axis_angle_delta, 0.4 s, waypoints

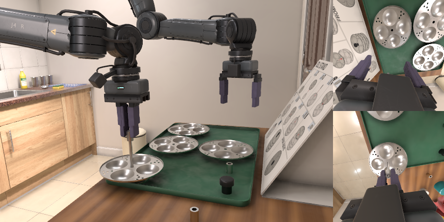R 255 -167 125, 0 0 -100, 100 -3 0, 15. L 487 119 151, 0 0 -100, -92 38 0, 94. Base. Camera 547 -708 308, -33 92 -22, 94 33 -4

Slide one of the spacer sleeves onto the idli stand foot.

right position: 0.0 0.0 -5.6; rotation: 0.93 -0.33 0.16 0.2; gripper: 0.0
left position: 0.1 0.0 -0.1
base: 0.0 0.0 0.0
